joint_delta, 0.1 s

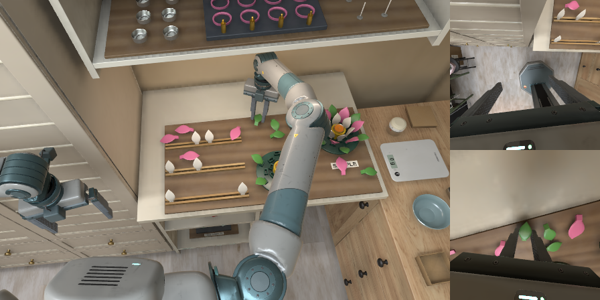R joints 95 40 -121 50 -62 79 39, 712 -463 37, -14 10 -98, -57 -82 -1, 33. L joints 117 37 -77 137 -54 93 -77, 344 140 322, 0 0 -100, 0 -100 0, 128. Torso joints 720. Base. Camera -17 -174 1120, 50 -10 -86, -26 -97 -4

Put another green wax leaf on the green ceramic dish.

R563584480685431420563498 L501500500501501500501500 B500500500
